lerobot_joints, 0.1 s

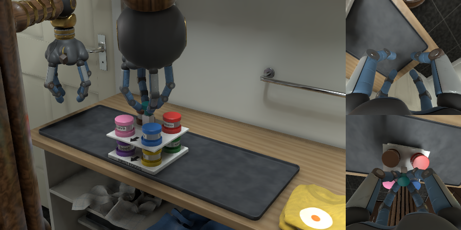R joints -14 7 -21 90 3 -97 166, 512 35 164, -1 -1 -100, -65 -76 1, 31, tips 0 -25 179, 26 0 179, 0 26 178, -25 0 179. L joints 5 2 8 90 0 -92 -18, 540 347 123, 0 0 -100, -100 9 0, 62, tips 0 41 179, 41 0 178, 0 -40 179, -40 0 178. Torso joints 763. Base. Camera -342 -539 571, 80 46 -39, 50 -86 1
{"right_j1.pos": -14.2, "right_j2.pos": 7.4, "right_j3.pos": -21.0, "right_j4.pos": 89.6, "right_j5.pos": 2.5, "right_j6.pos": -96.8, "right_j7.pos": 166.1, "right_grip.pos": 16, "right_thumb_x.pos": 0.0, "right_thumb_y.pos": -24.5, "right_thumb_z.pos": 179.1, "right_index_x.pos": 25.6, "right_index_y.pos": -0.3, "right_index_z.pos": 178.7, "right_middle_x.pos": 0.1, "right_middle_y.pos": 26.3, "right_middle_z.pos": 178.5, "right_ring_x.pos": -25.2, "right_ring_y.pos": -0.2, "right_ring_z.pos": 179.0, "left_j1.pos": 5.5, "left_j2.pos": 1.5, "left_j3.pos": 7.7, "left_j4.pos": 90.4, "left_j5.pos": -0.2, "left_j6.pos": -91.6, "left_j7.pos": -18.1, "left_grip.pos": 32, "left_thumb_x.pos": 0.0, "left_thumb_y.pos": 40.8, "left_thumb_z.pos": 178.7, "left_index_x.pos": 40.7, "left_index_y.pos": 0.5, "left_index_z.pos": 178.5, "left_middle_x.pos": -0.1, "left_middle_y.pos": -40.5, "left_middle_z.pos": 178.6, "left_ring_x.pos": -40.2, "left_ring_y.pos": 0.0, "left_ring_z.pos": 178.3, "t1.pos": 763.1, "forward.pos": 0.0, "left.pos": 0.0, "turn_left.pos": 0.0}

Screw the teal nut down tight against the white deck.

{"right_j1.pos": -13.5, "right_j2.pos": 7.3, "right_j3.pos": -21.5, "right_j4.pos": 89.8, "right_j5.pos": 2.9, "right_j6.pos": -96.7, "right_j7.pos": 156.0, "right_grip.pos": 17, "right_thumb_x.pos": 0.0, "right_thumb_y.pos": -26.5, "right_thumb_z.pos": 179.1, "right_index_x.pos": 27.6, "right_index_y.pos": -0.3, "right_index_z.pos": 178.7, "right_middle_x.pos": 0.0, "right_middle_y.pos": 26.7, "right_middle_z.pos": 178.5, "right_ring_x.pos": -26.2, "right_ring_y.pos": -0.2, "right_ring_z.pos": 179.0, "left_j1.pos": 5.5, "left_j2.pos": 1.5, "left_j3.pos": 7.7, "left_j4.pos": 90.4, "left_j5.pos": -0.2, "left_j6.pos": -91.6, "left_j7.pos": -18.1, "left_grip.pos": 32, "left_thumb_x.pos": 0.0, "left_thumb_y.pos": 41.0, "left_thumb_z.pos": 178.7, "left_index_x.pos": 40.0, "left_index_y.pos": 0.5, "left_index_z.pos": 178.4, "left_middle_x.pos": -0.1, "left_middle_y.pos": -40.6, "left_middle_z.pos": 178.6, "left_ring_x.pos": -39.7, "left_ring_y.pos": 0.0, "left_ring_z.pos": 178.4, "t1.pos": 763.1, "forward.pos": 0.0, "left.pos": 0.1, "turn_left.pos": 0.0}
